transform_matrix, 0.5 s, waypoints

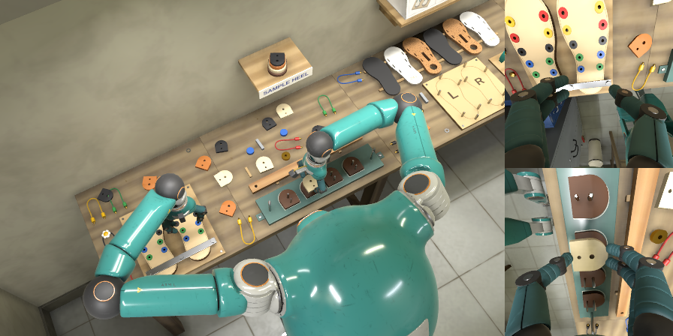R 338 -99 74, 3 2 -100, 100 0 3, 47, tips 0 -32 145, 12 33 146, -12 33 146. L 374 303 143, 0 0 -100, -18 -98 0, 59, tips 0 39 146, 12 -37 147, -12 -38 147. Base. Camera -219 316 1475, 44 -17 -88, -47 -88 -6
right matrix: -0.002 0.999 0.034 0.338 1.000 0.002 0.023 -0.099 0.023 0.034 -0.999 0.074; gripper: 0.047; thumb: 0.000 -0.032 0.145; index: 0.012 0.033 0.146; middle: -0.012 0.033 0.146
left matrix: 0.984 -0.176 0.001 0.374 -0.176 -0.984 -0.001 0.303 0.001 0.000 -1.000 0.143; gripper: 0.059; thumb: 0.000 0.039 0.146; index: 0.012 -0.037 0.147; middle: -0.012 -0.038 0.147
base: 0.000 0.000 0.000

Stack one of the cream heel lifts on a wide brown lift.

right matrix: -0.004 0.999 0.035 0.341 1.000 0.003 0.024 -0.100 0.024 0.035 -0.999 0.070; gripper: 0.033; thumb: 0.000 -0.022 0.143; index: 0.012 0.025 0.145; middle: -0.012 0.024 0.145
left matrix: 0.984 -0.177 0.006 0.374 -0.177 -0.984 0.001 0.303 0.006 -0.002 -1.000 0.143; thumb: 0.000 0.038 0.145
